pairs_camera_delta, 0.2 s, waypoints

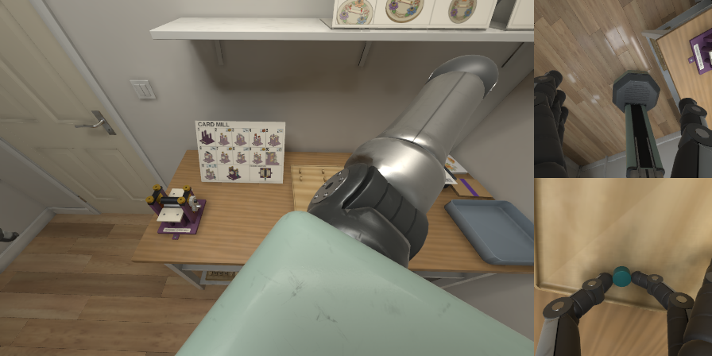R 500 81 839, 0 64 77, -33 -73 60, 20, tips 0 -21 145, 23 98 133, 0 17 147, -23 103 129. L -551 157 303, 0 67 74, 59 -60 54, 126, tips 0 76 145, 23 -74 147, 0 -74 147, -23 -74 147. Base. Head -54 48. Camera 704, 0 -67 -74

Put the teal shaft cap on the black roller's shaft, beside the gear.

R: position x=-1 y=+0 z=+2 rotation rx=+0.2 ry=-0.1 rz=+0.0 grip=-16 thumb thumb_x=+0 thumb_y=+2 thumb_z=+0 index index_x=+0 index_y=+4 index_z=-4 middle middle_x=+0 middle_y=-3 middle_z=+0 ring ring_x=+0 ring_y=-1 ring_z=+1 | L: position x=+0 y=+0 z=+0 | base forward=+0 left=+0 turn_left=+0.0
